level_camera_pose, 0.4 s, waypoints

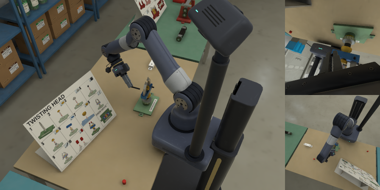R -65 1005 1022, 51 63 -58, 30 50 81, 7. Base. Camera 1152, 0 73 69, 100 0 0
R484751505551563442530550581007 B500500500

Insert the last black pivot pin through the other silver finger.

R484752505551563441531551581000
